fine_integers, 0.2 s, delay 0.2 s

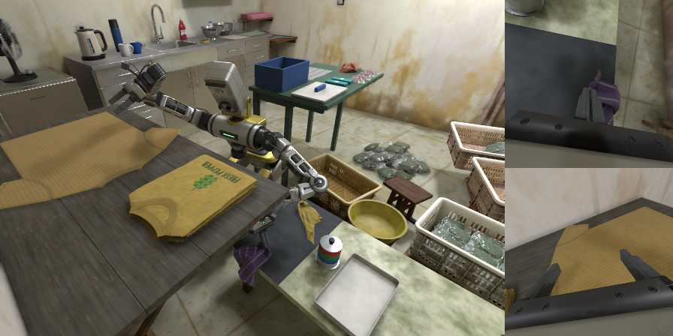R 515 -226 640, 81 -35 -46, -39 -92 1, 110. L 358 378 67, 21 44 -87, 95 -30 8, 2. Base. Camera 1018 773 1003, -68 -47 -56, -56 83 -2
51499,-22611,64016,24666,-4950,14912,11000,35791,37847,6736,-22682,-16920,-6615,189,0,0,0

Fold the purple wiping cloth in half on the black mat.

51497,-22608,64018,24665,-4950,14912,11000,31609,41112,5980,-21800,-16129,-5397,0,11,-4,-4
